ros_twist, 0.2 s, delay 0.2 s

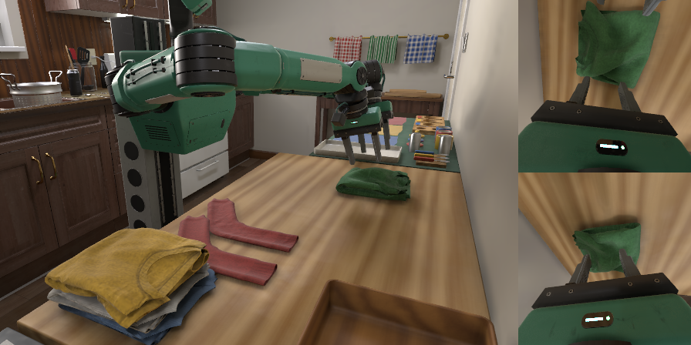R 637 -50 101, 24 21 -95, -97 0 -25, 55. L 643 79 99, 24 -20 -95, -97 -1 -25, 55. Base. Camera 778 -946 352, -42 85 -32, 90 44 -1

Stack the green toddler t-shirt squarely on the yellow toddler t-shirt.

right_twist: {linear: {x: -0.064, y: -0.001, z: -0.043}, angular: {x: 0.02, y: -0.31, z: 0.00}}
right_gripper: {position: 0.055}
left_twist: {linear: {x: -0.064, y: -0.002, z: -0.040}, angular: {x: 0.00, y: -0.28, z: 0.00}}
left_gripper: {position: 0.055}
cmd_vel: {linear: {x: 0.000, y: 0.000}, angular: {z: 0.00}}
